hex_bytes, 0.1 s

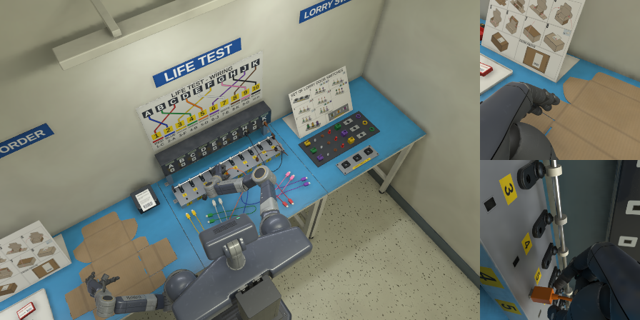R -157 1775 1058, 62 66 42, -53 -4 85, 10, tips 12 31 123, 16 67 126, 7 44 66, -10 41 58, -22 41 53. L -696 1675 464, 10 77 63, 99 0 -15, 96, tips 15 12 123, 21 -106 124, 4 -106 125, -13 -107 122, -28 -104 102. Base. Camera 1855, -4 84 54, 100 5 0

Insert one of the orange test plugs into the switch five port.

7FB8017FC800800800E298157F5802800800800800800800801809812800800800800800800800800800000800800800800800800800800800800800800800800800800800800
